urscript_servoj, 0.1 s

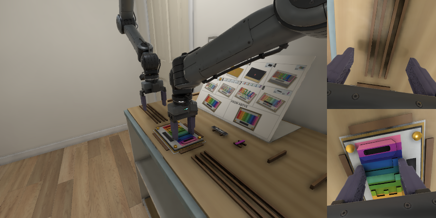R joints -12 28 -85 100 27 -69 -20, 12 -56 34, 0 0 -100, -98 17 0, 59. L joints 15 51 -105 116 -7 -63 6, 44 187 72, 0 0 -100, 99 -17 0, 94. Torso joints 757. Base. Camera -324 -443 348, 51 77 -38, 81 -58 -8
servoj([-0.2093, 0.4875, -1.4850, 1.7389, 0.4718, -1.1984, -0.3449]) # right
rq_move(95) # right
servoj([0.2695, 0.8954, -1.8389, 2.0291, -0.1291, -1.0995, 0.1101]) # left
rq_move(0) # left
set_torso([0.757])
set_base([0.000, 0.000, 0.0000])

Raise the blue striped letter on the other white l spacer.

servoj([-0.2120, 0.4865, -1.4782, 1.7367, 0.4650, -1.1978, -0.3447]) # right
rq_move(55) # right
servoj([0.2698, 0.8960, -1.8377, 2.0302, -0.1308, -1.0999, 0.1107]) # left
set_base([0.000, 0.000, 0.0001])
